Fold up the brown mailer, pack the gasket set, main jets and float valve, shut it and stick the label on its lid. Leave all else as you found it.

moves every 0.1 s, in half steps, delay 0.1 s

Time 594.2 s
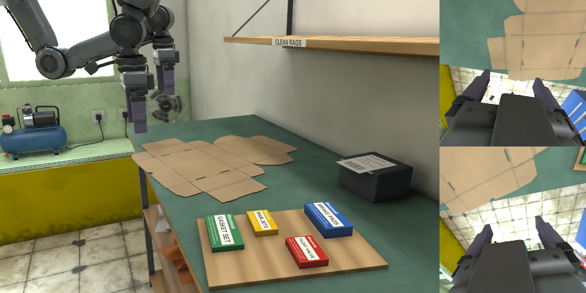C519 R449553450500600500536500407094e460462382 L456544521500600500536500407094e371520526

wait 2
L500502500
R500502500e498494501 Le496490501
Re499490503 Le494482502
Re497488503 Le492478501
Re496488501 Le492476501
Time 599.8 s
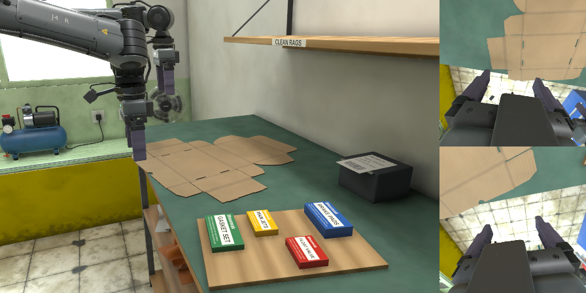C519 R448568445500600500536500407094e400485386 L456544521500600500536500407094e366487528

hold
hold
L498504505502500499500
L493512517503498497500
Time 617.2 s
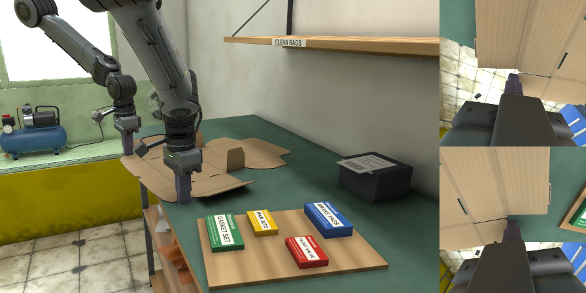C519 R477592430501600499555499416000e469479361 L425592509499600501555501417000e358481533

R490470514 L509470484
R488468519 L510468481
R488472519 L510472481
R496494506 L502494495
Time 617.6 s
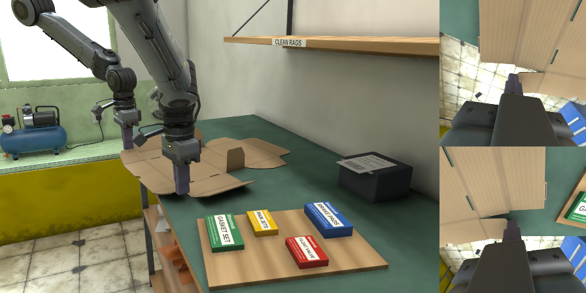C519 R476586431501600498555498416000e468478359 L426585508499600501555502417000e356480533

R505520492e510498498 L493520509
R508538487 L490538514
R507542489 L493542511
R499526498 L498526501
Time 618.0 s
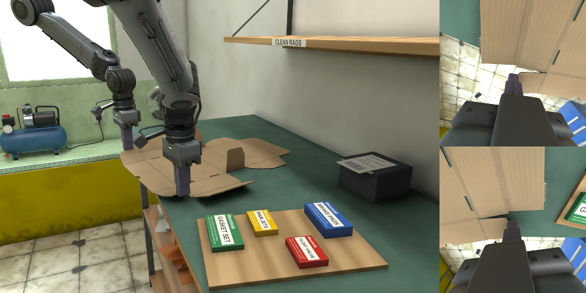C519 R477590429500600500555500417000e469479361 L425590510500600500555500416000e358480533

R496506508 L503506490
R493486511 L507486489
R492472513503500501500 L510472486497500499500
R488464521508500505500 L512466481492500495500
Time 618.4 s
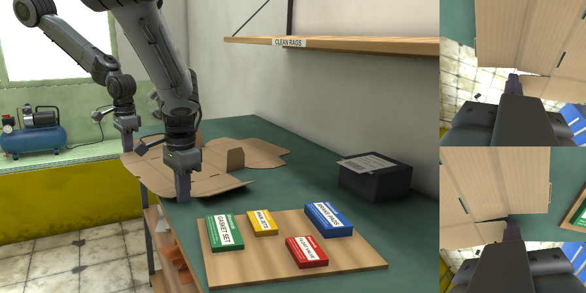C519 R477591430500600499555499417000e469478361 L425590509500600501555501417000e357480532

R484464527513500508500 L514464474486500490500e482492504
R480466533521500512500 L520466467481500488500
R476470539524500515500 L524470460476500485500
R469478545528502518500 L528478454472500482500
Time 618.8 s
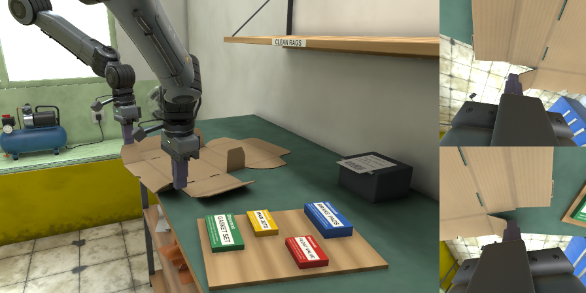C519 R474583435493599510555512417000e466477357 L428583504506599490555488417000e353479532

R471484544528502518500 L527484458472500482500
R474492541528500518500 L526492459472500482500
R476502540527500516500 L526502461474500482500
R477512538522500513500 L524512461478500485500
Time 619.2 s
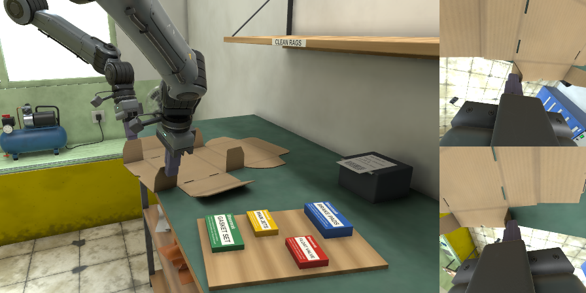C519 R467580444481594530551535422000e464477358 L434580495520593470552464422000e353479530

R478520533517500511500 L522518467483500489500
R481526530513500508500 L520526472487500492500
R483530523508500505500 L515530476492500495500
R489528517505500502500 L508528482
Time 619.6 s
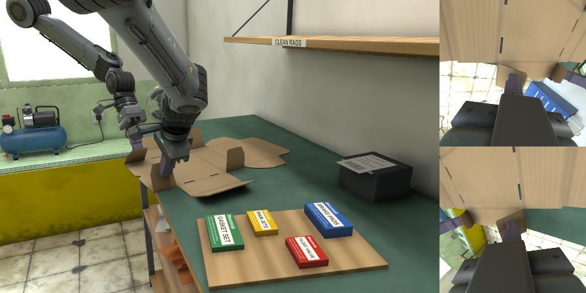C519 R463585451473587541548549427000e463481364 L439585488527587459548451427000e358482527

R493524511 L505522490
R498518505 L504516494500500500500
R499512503 L502512495
R499506503
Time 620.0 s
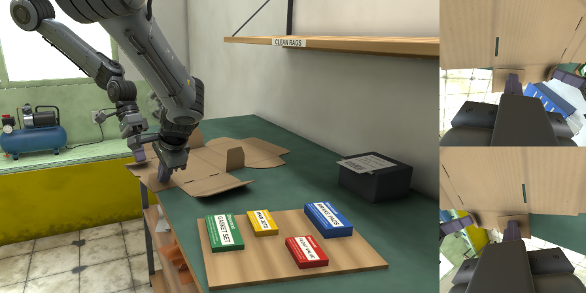C519 R461590454473587542548550428000e463483367 L440589485528587459548450428000e360484525

R500498500 L500500500
R505478492497500499500 L496480506503500501500
R513460478492500496500 L488460519506500504500
R527460456487500492500 L471460544514500510500
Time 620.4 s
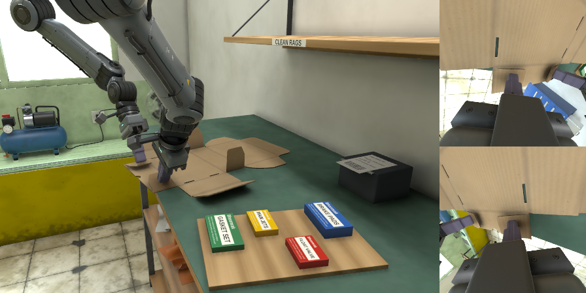C519 R462587452474588541548548427000e463481363 L440587486527588460548452427000e357482526

R538472440481500488500 L461472563519500512500
R541484436478500485500e521474465 L459484564522500513500
R535492445478500487500 L465492555522500515500
R522496467486500490500 L480496533514500510500
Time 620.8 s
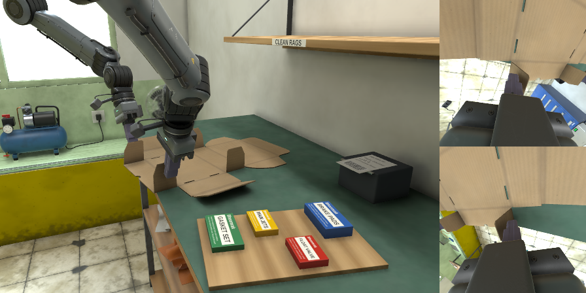C519 R470581440482595527552532421000e467475356 L431581499518595473552468421000e351478532

hold
hold
hold
hold
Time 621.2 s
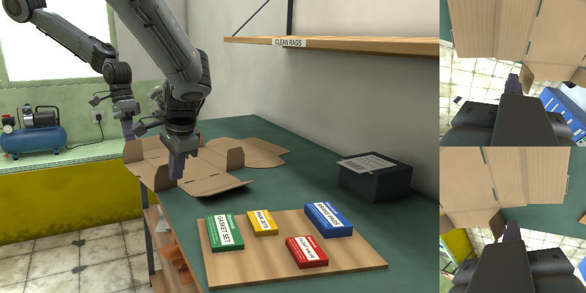C519 R472581437485596523553528420000e467475355 L430581501515596477553472420000e351477532

R507482508505478496500 L481496488512518493515
R512464517511456494500 L461492476524538485530
R516460522512448492500 L451490469528544484500e470470530
R518468526512448492500 L453490470530542483536
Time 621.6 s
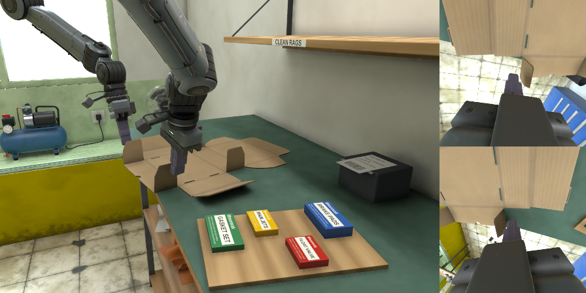C519 R474576440483595525569529434000e473474355 L424580498518597485536479409010e346473536

R519480536512448492500 L461492467529542481500
R522492543514448491500 L474494463527544482508
R523500551514448493500 L493500462528544484500
R525502553512448492500 L512504457530542483500
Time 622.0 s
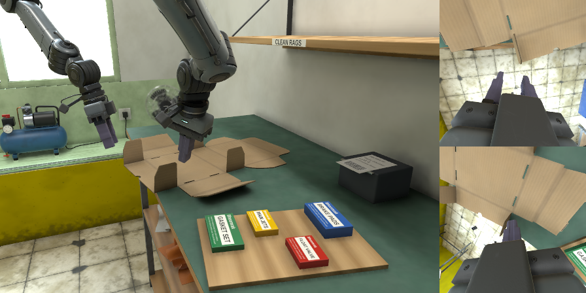C519 R478572448480594527591528470000e482476361 L417578490528596498502497400040e346473535

R526502550512450492500 L521506452529542481500
R525504551512450492500 L522506450529544481500
R524514560514448491500 L525506451530544483500
R524524568514448491500 L529508451530542483500
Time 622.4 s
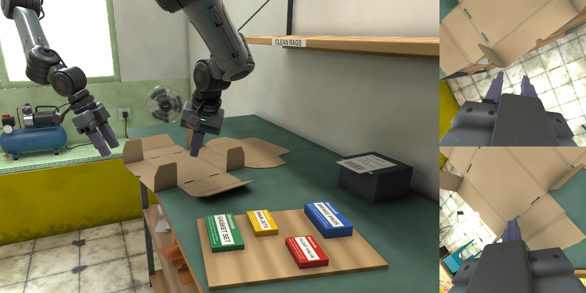C519 R483573460475593527597523510000e490480374 L422579479542590507471521407040e352480526

R526538573512450492500 L540512452527542482500
R526548578512454492500 L551516452528544484500
R523554570510462492500 L564522454528544484500
R516552551507472495500 L572524453528542484500e569528456
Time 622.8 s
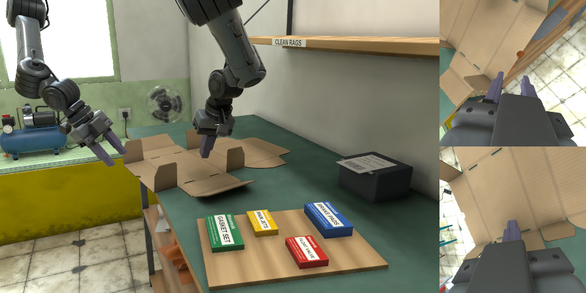C519 R488582476471592526588515546000e496483396 L431583469556582510447545428040e363486516

R509540526503484497500 L569524454526538484500
R505528507 L562520461522534486500
R499518496 L540514471514524491500
R497508499 L521508486507514495500
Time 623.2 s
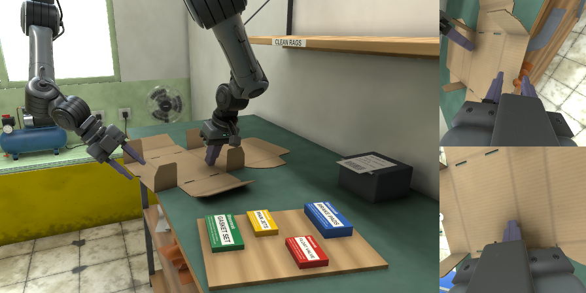C519 R490590481470592525583512555000e496483404 L445587461567574508438562452040e373490508

L506504498
hold
hold
hold
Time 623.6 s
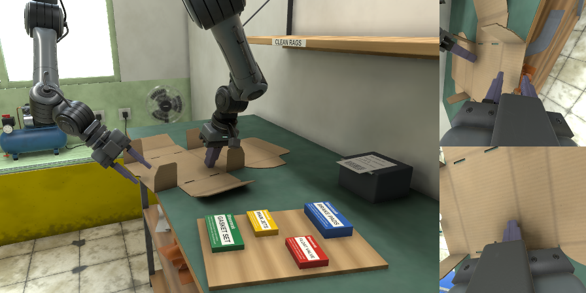C519 R490591481470592525583512555000e496483404 L448588459569572506436564458040e376490507

hold
L498500501
hold
L498500501
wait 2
R500504500 L501516502
R500506500 L504532505
L508528505
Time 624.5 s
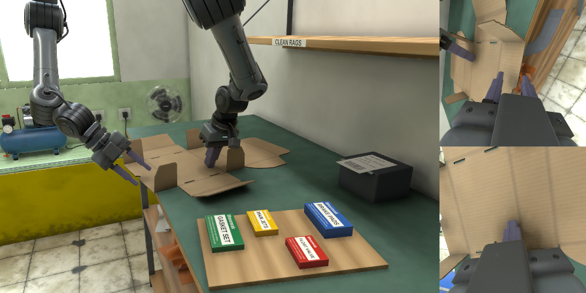C519 R490591481470592525583512555000e496483404 L448592459569572506436564458040e377490505

L512514509
L515506512
L515500512
L510488509
